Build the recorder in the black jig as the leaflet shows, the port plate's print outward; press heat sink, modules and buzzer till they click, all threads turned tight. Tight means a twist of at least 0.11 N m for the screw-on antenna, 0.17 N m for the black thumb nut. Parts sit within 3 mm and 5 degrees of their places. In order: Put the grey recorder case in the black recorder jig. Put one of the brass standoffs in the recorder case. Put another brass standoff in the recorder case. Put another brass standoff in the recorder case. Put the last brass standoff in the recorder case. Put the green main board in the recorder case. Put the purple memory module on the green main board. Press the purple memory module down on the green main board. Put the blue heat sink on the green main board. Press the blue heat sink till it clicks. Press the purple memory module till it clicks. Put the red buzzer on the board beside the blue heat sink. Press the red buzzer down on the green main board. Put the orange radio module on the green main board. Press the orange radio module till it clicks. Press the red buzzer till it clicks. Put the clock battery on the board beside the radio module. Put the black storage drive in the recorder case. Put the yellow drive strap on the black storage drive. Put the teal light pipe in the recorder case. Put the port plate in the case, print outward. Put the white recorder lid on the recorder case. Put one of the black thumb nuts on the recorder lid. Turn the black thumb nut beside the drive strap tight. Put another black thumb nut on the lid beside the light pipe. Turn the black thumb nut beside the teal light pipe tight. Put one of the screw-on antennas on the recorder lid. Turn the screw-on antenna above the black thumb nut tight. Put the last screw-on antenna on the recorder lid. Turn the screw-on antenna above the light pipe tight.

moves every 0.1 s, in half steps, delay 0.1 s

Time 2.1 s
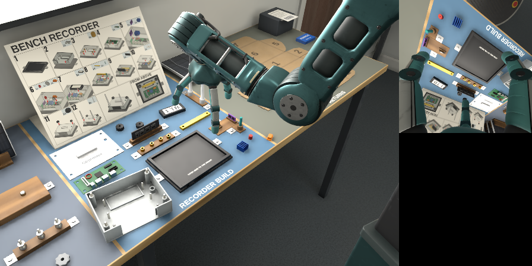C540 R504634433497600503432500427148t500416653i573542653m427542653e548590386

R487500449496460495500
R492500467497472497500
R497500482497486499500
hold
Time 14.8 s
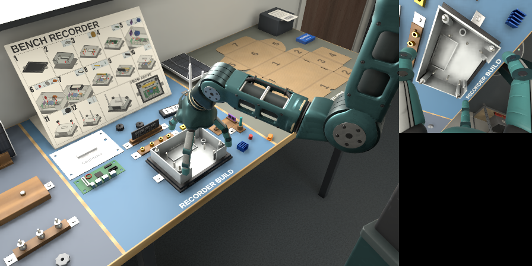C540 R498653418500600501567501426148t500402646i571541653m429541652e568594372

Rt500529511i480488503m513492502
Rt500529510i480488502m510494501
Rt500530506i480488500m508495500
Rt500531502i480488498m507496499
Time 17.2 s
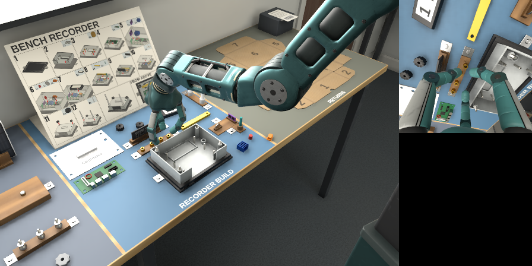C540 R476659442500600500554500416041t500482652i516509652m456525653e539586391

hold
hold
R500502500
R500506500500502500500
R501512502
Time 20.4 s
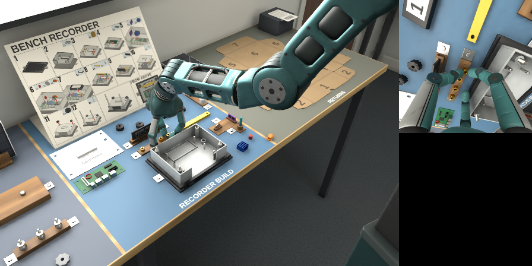C540 R477663442499600500553501415036t500486653i513507653m456525653e539586392

R500492500
R500496500
hold
hold
hold
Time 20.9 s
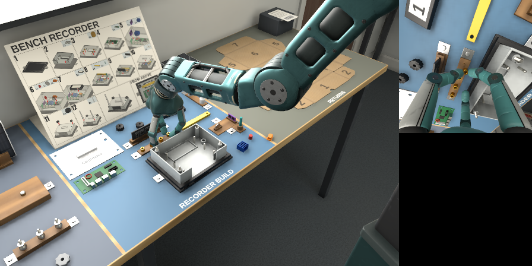C540 R477662442500600500553501415036t500486653i513507653m456525653e539586392

R500486500
R499470498
R503450490500504500500
R504440477499508498500
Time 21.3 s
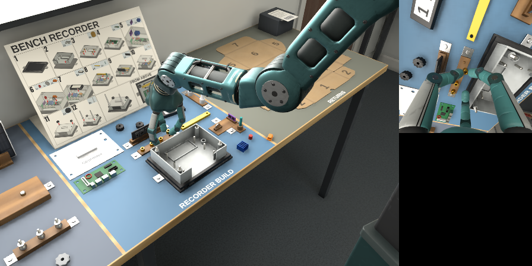C540 R477658442499600500553501415036t500486653i513507653m456525653e540587391

R510444452497516497500
R511458427497524497500
R515486409496530495500
R516512405496534495500
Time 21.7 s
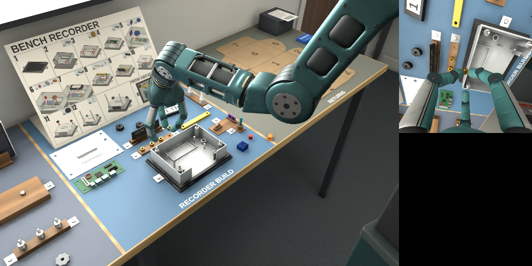C540 R479648431501600499542499409036t500486653i513507653m456525653e544589386

R515532415496530495500
R512538434496522495500
R509532456497514497500
R505522474499510498500
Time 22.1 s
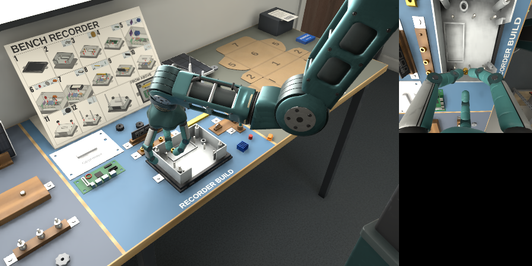C540 R482654415503600496524496403036t500486653i513507653m456525653e546591379

R502512489
hold
hold
hold
R500502500498500501500
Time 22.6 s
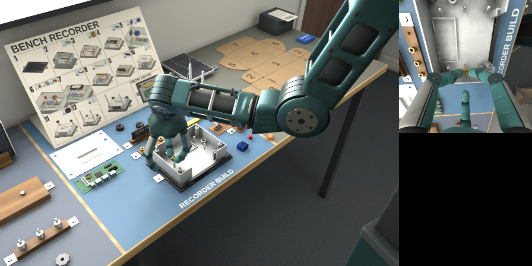C540 R482656412504600496521496402036t500486653i513507653m456525653e547591378

R500506500
R500510500497500499500
R498512501
R500516500
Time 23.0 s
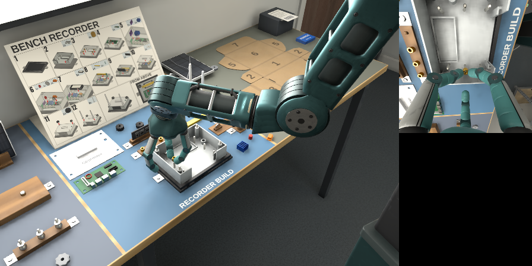C540 R482657412504600495521495402036t500486653i513507653m456525653e546591378

R500518500
R500516500
R500512500
R500510500
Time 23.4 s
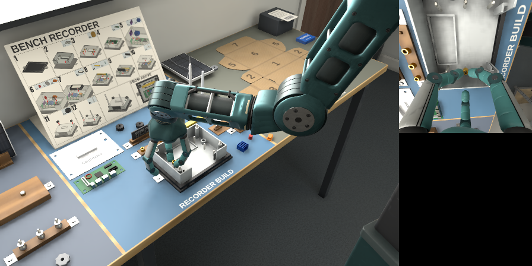C540 R482661412504600495521494402036t500486653i513507653m456525653e545591379

R500506500
hold
R500502500
hold
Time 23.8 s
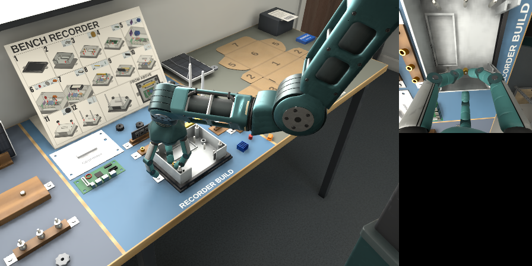C540 R482662412504600495521494402036t500486653i513507653m456525653e545591379

R500500500
Rt500498500i502501500
hold
Rt500498500
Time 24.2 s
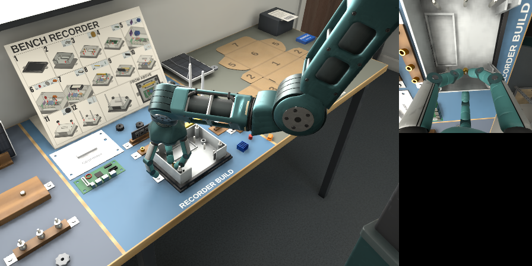C540 R482662412504600495521494402037t500486653i513508653m456525653e545591379

Rt500498500i502501500
Rt500498500
Ri502501500
Ri502501500
hold
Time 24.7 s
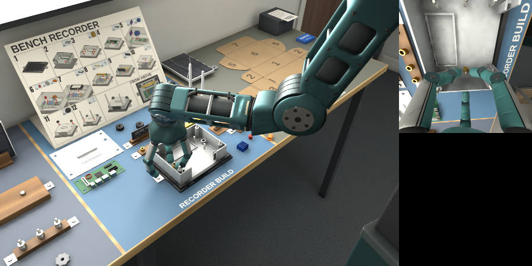C540 R482662412504600495521494402041t500483653i517510653m456525653e545591379

Ri502501500
hold
Ri502501500
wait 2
R500494500i500500499
R500488500
R500478500
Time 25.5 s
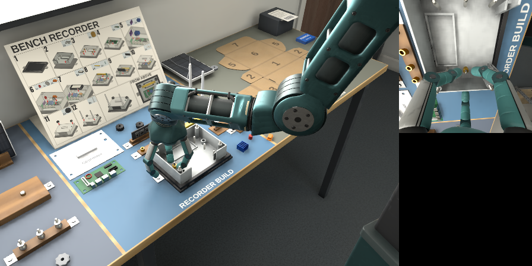C540 R482662412504600495521494402043t500482653i519511653m456525653e545591379

R500470500
R500466500
R500468500
R500474500
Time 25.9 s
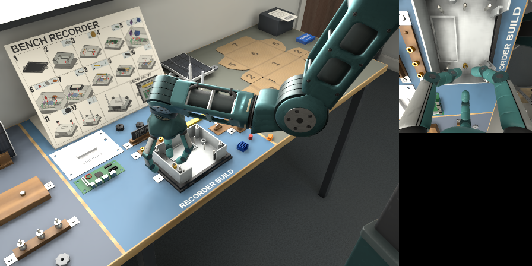C540 R482656412504600495521494402043t500482653i519511652m456525653e546591378

R500482500
hold
hold
hold
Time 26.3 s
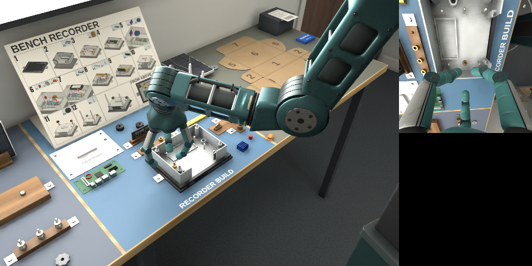C540 R482652412504600495521494402043t500482653i519511652m456525653e546591378

Rt500522492i497498500m514492500
Rt500528483m511494502
Rt500529477m511494502
Rt500525473m511494501
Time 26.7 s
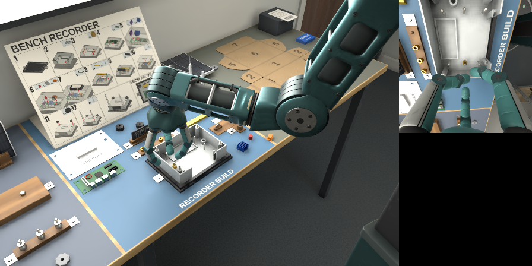C540 R482652412504600495521494402026t500506641i516510652m466520654e546591378

Rt500519478m513493499
Rt500510480m514492498
Rt500503492m511494498
Rt500500495
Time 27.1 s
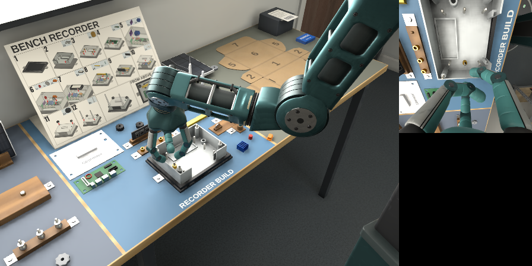C540 R482652412504600495521494402030t500528612i516509652m480511653e546591378

Rt500500496
Rt500500495
Rt500500496
hold
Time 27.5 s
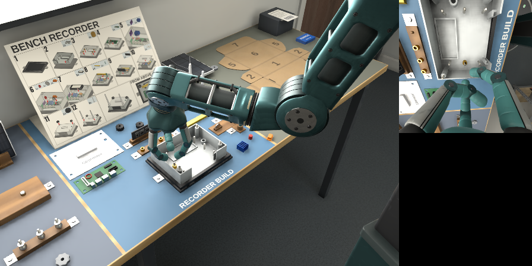C540 R482652412504600495521494402026t500528606i516509652m485509652e546591378

R501498502
R497494510
R493490522500502500500t500500501
R486484542503506501500
R482482560503510503500t500500502
